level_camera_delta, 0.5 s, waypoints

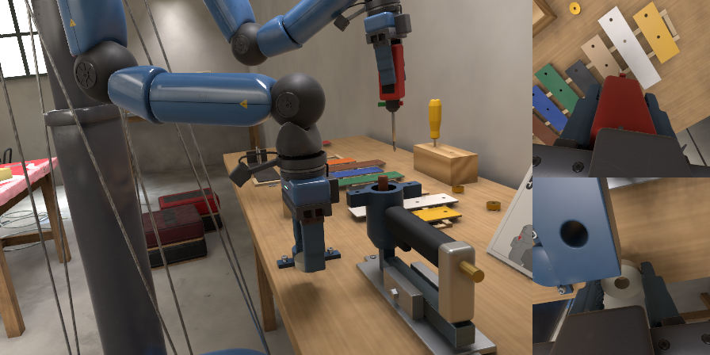R 35 273 577, 0 100 0, 16 1 -99, 42. L 256 50 897, 10 99 -7, -59 0 -80, 46. Base. Camera 328, -3 25 97, 99 11 0

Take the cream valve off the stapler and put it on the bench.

R499535497500500500522 L499499500501500502490 B500500500
